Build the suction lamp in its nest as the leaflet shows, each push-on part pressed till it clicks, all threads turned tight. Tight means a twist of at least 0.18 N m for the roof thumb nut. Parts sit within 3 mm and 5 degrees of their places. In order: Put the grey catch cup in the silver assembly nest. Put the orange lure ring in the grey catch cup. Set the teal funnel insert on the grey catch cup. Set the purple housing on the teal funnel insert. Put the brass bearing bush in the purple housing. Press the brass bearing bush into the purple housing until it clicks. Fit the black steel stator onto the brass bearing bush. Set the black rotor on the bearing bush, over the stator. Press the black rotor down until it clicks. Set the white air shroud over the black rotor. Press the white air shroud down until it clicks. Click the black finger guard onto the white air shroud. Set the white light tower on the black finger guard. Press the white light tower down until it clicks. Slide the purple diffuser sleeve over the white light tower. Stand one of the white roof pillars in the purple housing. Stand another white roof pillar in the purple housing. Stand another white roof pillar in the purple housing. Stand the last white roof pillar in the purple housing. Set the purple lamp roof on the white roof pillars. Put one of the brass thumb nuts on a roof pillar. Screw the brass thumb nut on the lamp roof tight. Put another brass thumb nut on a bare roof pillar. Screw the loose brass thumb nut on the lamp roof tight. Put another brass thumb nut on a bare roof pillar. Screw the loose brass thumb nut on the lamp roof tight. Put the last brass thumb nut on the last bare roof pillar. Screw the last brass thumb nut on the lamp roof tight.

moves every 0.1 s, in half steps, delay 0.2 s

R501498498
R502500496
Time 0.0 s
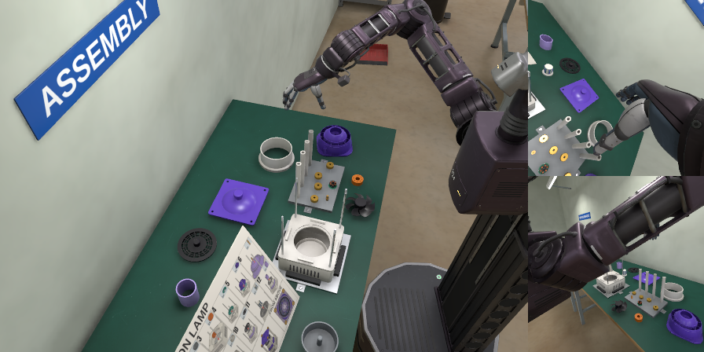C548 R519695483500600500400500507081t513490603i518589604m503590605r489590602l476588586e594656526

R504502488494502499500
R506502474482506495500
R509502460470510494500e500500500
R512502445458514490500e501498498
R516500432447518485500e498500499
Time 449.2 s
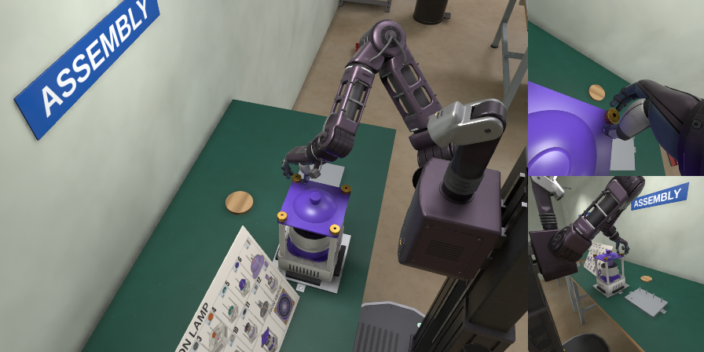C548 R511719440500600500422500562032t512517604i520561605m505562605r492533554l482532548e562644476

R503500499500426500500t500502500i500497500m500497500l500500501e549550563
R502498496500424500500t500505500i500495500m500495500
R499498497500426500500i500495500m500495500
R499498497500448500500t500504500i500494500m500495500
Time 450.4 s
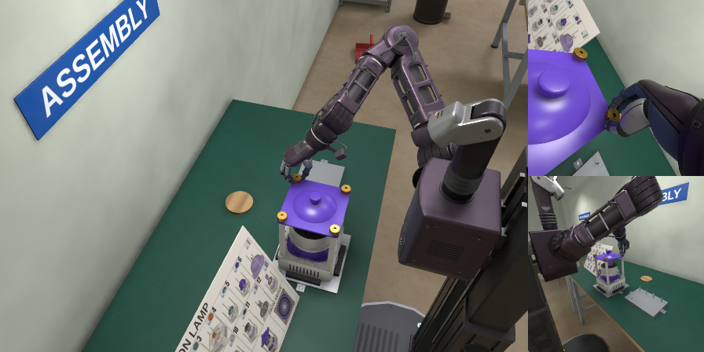C548 R511719440500600500401500484017t513524604i520553605m505555605r492534554l483533548e577657493

R500500500500528500500r499500498l500500498
R500500500502536501500r500500498l500500498
R500500500502540501500
R500500500500530500500t505521492r500500498l500501498
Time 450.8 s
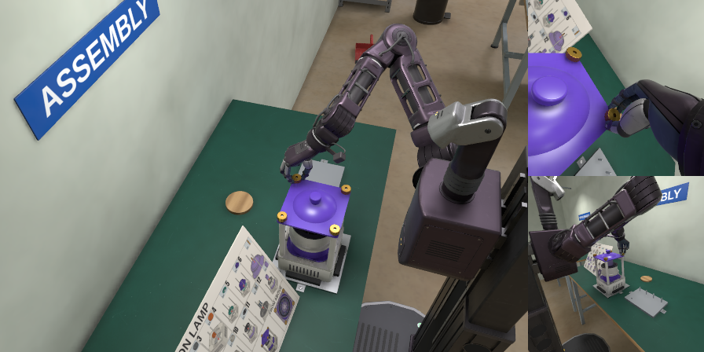C548 R511719440500600500400500498017t511524604i520553605m504555605r491534551l482533546e576656492

R500500500500514500500
Rt508521492r500501498
hold
hold
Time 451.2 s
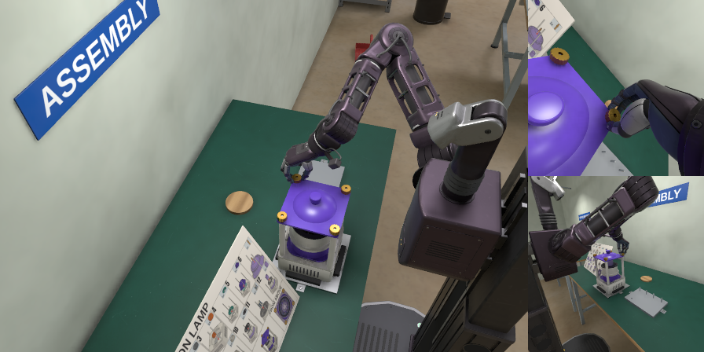C548 R511719440500600500401500515016t508525604i521552605m504555606r492534549l482534544e572654489

R499500502501522498500t509521493r500501499l500501499
R499500502501552498500
R498500499500550500500e469472464
Rt511522492r499501499
R501498503
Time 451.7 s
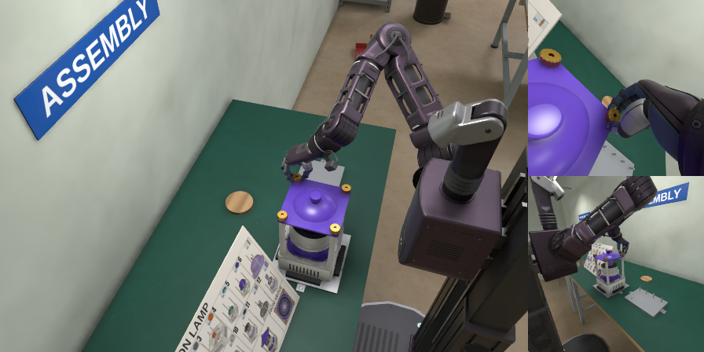C548 R511719440500600500405500532016t508525604i521552605m504555605r492535548l482535543e569652486

hold
hold
Rt514523492
Rt514522493
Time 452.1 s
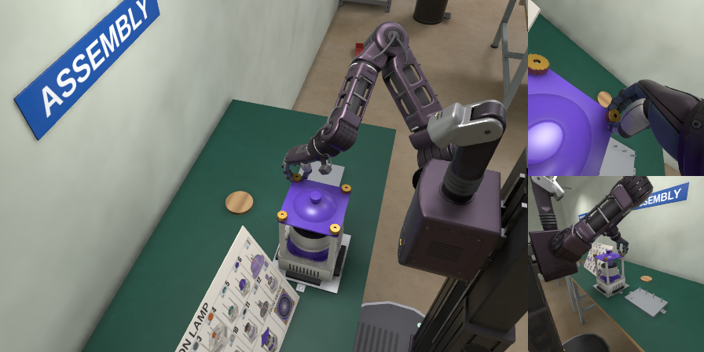C548 R511719440500600500409500541016t507524604i521551605m504554605r491536547l482535542e567650484

Rt507511498i499495499m500494498
Rt499500500i500501500m500501500
Rt499498500i500502500m500502500
Rt499496500i499504500m500504500
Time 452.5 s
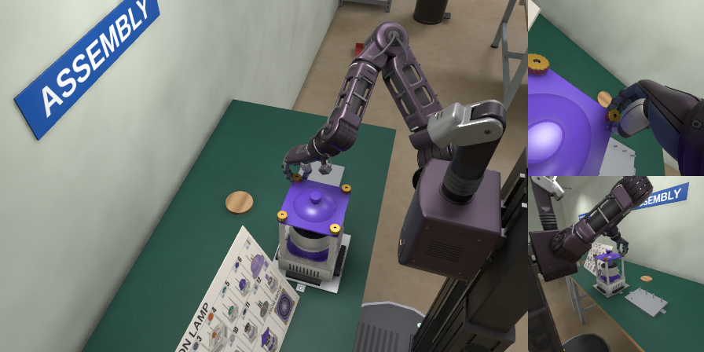C548 R511719440500600500409500541017t508524604i521551605m504554606r491536547l482535542e567650484

Rt501489500i499512500m500511500r500499502l500499502
Rt503489500i500514499r500499503
Rt504494500i499509500m501506500r500498506l500498505
Rt503499500l500500503
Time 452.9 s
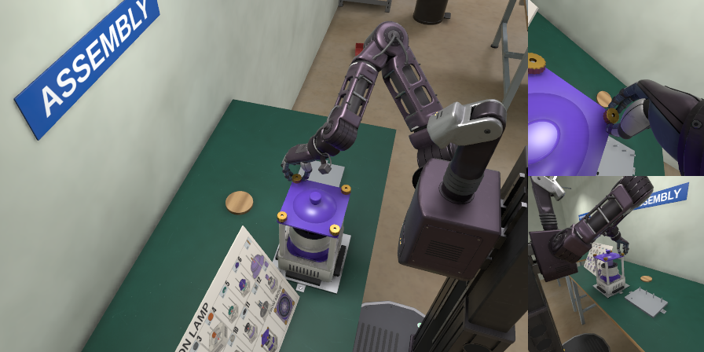C548 R511719440500600500409500541027t507519604i521557606m504560606r491536547l482535543e567650484

Rt502501500i499499500r500500503l500500502
R501500498r500500502l501500501
Rt501500500l501500501
Rr500500502l500500501
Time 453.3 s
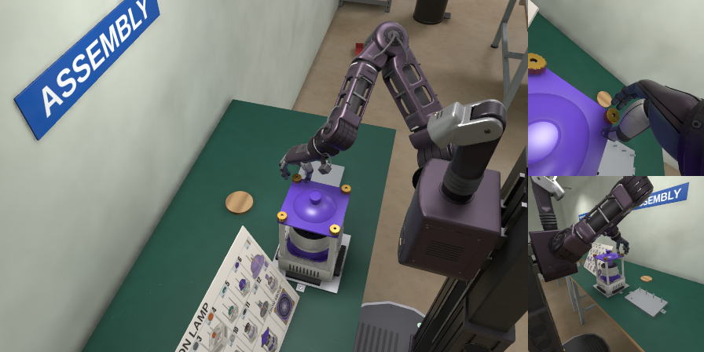C548 R511719440500600500409500541040t512513604i520566605m505566606r491534553l482533547e567650484

R499498497l500500501
R499496497r500500501l500500501
R502494496
Rl501500501
hold
